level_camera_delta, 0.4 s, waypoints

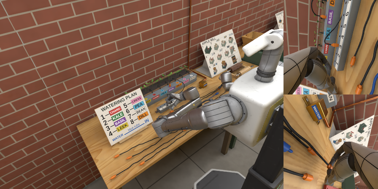R 635 950 1307, 62 76 20, -26 -4 96, 2, tips 18 38 121, 19 64 123, 7 49 68, -11 47 60. L 92 919 1036, -65 72 -23, 35 2 -94, 12, tips 16 -31 122, 18 -71 124, 7 -47 80, -11 -43 72. Base. Camera 1003, -7 60 80, 99 12 0

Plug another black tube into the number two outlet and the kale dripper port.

R538503485499494500498t500509497i501490495m500500500r500500500 L551511528499498497499t500500499i500500500m500500500r500500501 B500500500
